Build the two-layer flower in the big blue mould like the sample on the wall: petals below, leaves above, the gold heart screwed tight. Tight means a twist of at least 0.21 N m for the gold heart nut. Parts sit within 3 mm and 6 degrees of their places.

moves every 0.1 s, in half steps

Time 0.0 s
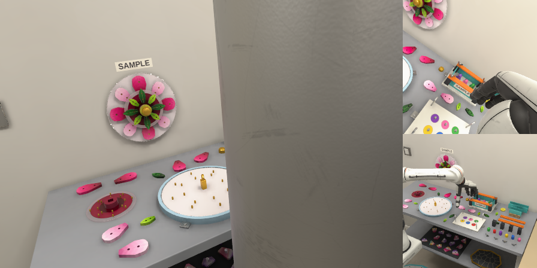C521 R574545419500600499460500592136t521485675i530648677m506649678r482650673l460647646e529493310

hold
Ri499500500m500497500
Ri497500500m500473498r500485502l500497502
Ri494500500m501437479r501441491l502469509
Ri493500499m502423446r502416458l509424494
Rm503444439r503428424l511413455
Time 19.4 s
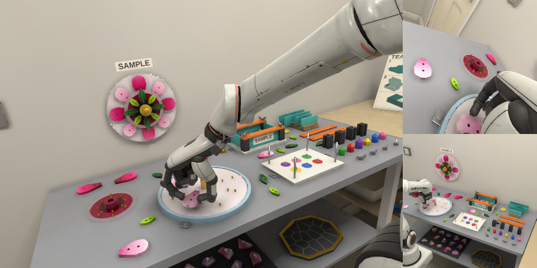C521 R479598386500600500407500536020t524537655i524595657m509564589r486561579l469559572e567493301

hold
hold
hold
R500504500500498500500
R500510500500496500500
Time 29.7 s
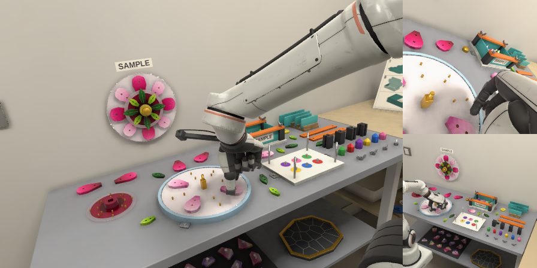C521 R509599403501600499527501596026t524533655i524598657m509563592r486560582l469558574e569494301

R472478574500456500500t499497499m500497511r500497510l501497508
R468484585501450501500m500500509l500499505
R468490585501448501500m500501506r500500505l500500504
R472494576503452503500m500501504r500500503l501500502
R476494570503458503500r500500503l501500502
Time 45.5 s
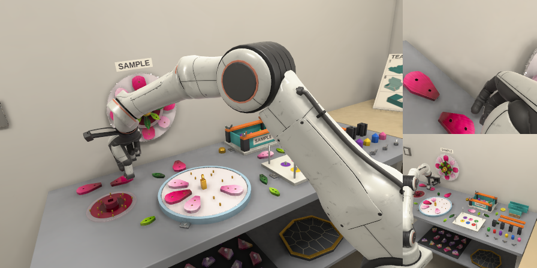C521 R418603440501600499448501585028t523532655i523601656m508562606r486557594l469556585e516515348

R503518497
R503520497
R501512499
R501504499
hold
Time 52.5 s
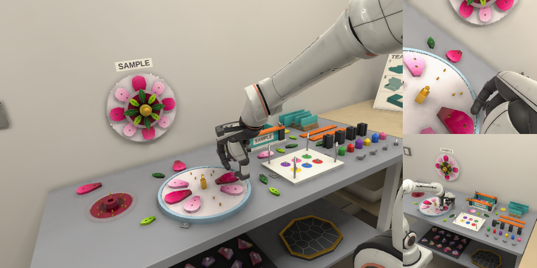C521 R511600420501600500461501592025t524535655i524599657m509564589r486559580l469560573e563493303

R503494503m500497511r500499505l501497508
Rm500498510r500499509l501499504
Rm500500507l500500502
R503498500500502497500t500504500i500497500m500501506r500499507l501499506
R513492512500516494500t501510500i501491500l501498506
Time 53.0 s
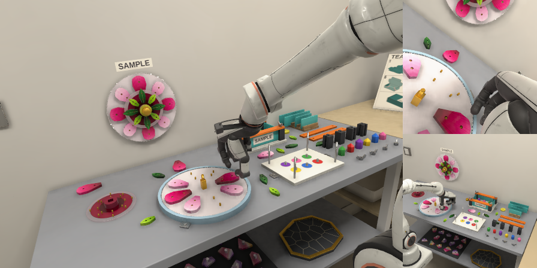C521 R511599420502600500463501593024t524535655i524599657m509561604r486557591l469557580e563493303

R525486525502530493500t500513500i501488500
R535484536502540490500i501488500r500500501
R537486542502548487500i501488500
R541490549502552485500t501503500i501495500
R543492551501554483500t501504500i501495500
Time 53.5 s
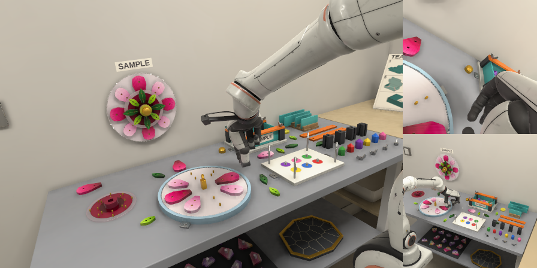C521 R521596430511599498501502600002t524548655i526582657m509562606r486557594l470555585e560493311

R543496551499554484500t500496499i500498499
R544498549498554483500t500500498i501494498m500500498r500500498l500500498
R544502549495554483500t500501500i500499500m499500500r499500500l501500500
R544504549494554484500t500506500l501500500
R545508551492554485500t500505501m500500501r500500501l500500501
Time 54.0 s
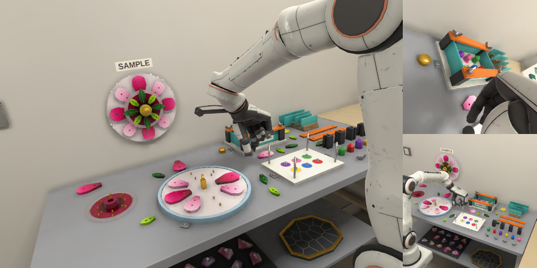C521 R533595443521597486550502586000t525550654i526579657m508562605r486557593l470555584e550496333

R547508552492554485500t500504498i500497498m500500499r500500499l500500499
R545512551491552487500t501507497i501492496m500500496r500500496l500500497
R544514546491548490500t500501500i500501500m500500501r500500501l501500500
R538518536491538492500m500500502r500500502l500500501
R528522526493526495500i499504502
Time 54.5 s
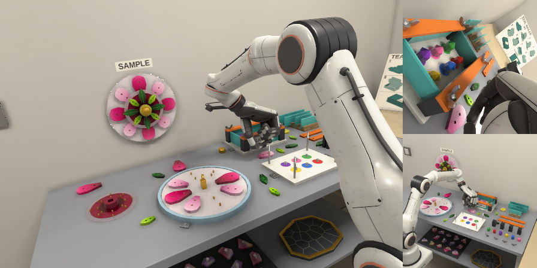C521 R544598456520593469584501555000t525555654i526579656m509561605r486557593l470555584e542510359

R515518514497514497500
hold
R501498499
R501498499500500500500
hold
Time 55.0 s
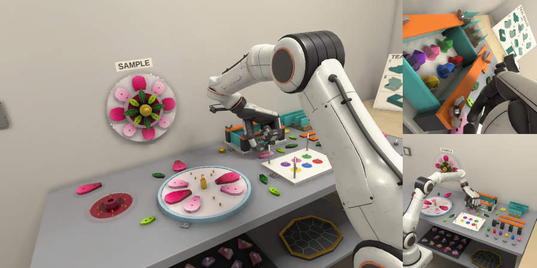C521 R546601457519592467587500549000t525554654i526580657m509561605r486557594l469555585e542513364

hold
R500510497
R500522497i501500500m499500500l501500500
R501524499
R501516499
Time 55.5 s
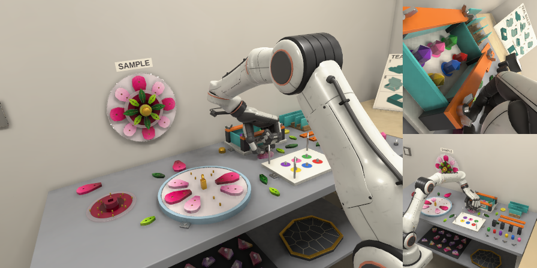C521 R546605457519592466587500549000t525554654i527580657m508561605r486557594l470555585e541514365

R495508494
R488506489i499501501m501500500
R480504483
R473504479
R470504476t500499501i499501502
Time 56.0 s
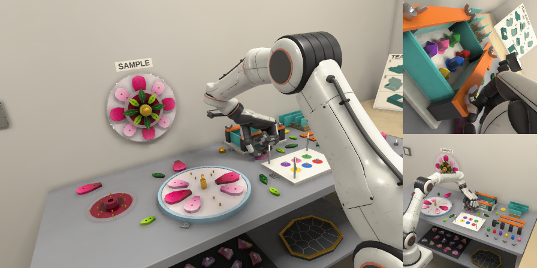C521 R542605455519593467587500549000t524554654i526579655m509561605r486557594l470555585e540513363

R470504476
R472504477i499501503
R470506476i499501502
R470506476i499501502
R470506476
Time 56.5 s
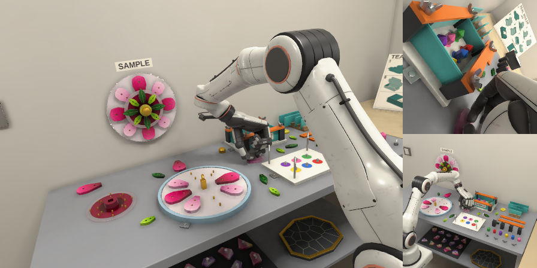C521 R535605450519593467587499549000t524554655i526580656m509561605r486557594l470555585e537512360

R470506476
R472506477i499501502
R477506480
R483506483
R492498488
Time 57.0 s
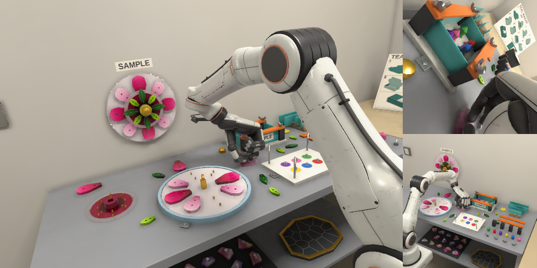C521 R528605445519593467587499549000t524553655i526580657m509561605r486557594l470555585e535511358

R499490493
R502476496
R500464497i500499499
R501472499
hold
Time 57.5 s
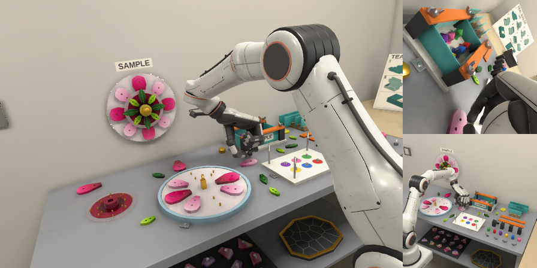C521 R527599445519592467587500549000t524553655i526580658m509561605r486557594l470555585e536510357

Ri500499499
hold
hold
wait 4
R503484495500496500500t500495500i499505500
R505468490501490501500t500489500i499511500
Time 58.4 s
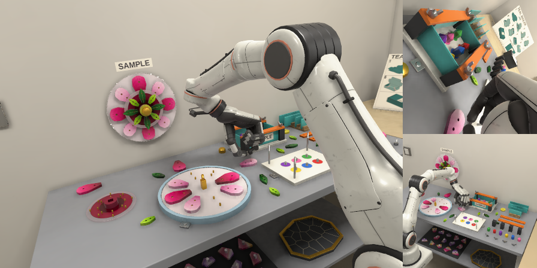C521 R528597444519592467586500551000t524551655i526582657m509561605r486557594l470555585e536510356

R506464486507476505500t499484500i498516499
R510472481508462506500t499485502i498514500
R511476477509454508500t500491501i499508500
R511482477511450509500t500497499
R511488479511448512500
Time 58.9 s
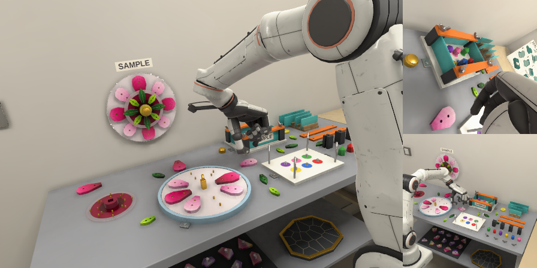C521 R531591440523596482559501581023t524535655i524598657m509561605r486557594l470555585e546498337

R512492481509448513500
R511494482508448515500
R511496485508450515500
R511498488505448514500
R510500491502450514500
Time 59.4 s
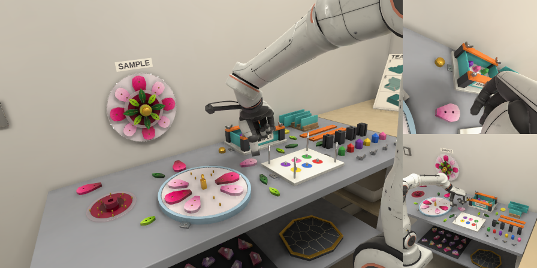C521 R533591437516599496513502599023t524535655i524598657m509561605r486557594l470555585e558493316

R512502495502456514500
R509502498501462513500
R507502502501464513500
R505504506499466511500
R505508509498468510500
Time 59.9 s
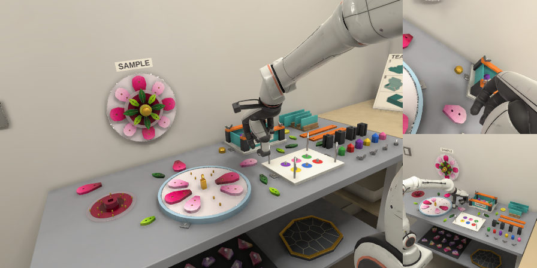C521 R533592438506600500476502597023t524535655i524598657m509561605r486557594l470555585e561493310

R502510511498470510500
R497522530500476508500
R490536549500482508500
R489542548498490504500
R493534531
